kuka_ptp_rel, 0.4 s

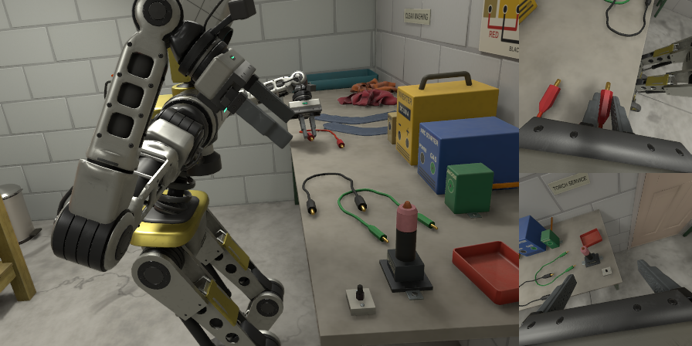R joints -34 77 102 126 -78 110 25, 273 -420 332, 71 0 -71, 0 -100 0, 110. L joints -34 66 45 103 -69 94 -76, 309 410 62, 14 -62 -77, -98 -22 0, 20. Torso joints 352. Base. Camera 308 -963 480, -13 92 -37, 99 10 -10

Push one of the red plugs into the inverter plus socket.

R: PTP_REL {A1 0.02, A2 0.11, A3 0.04, A4 -0.10, A5 0.02, A6 0.06, A7 0.02}
L: PTP_REL {A1 0.62, A2 1.94, A3 -1.77, A4 8.65, A5 -2.53, A6 -15.38, A7 21.08}
L: GRIP(0.0)
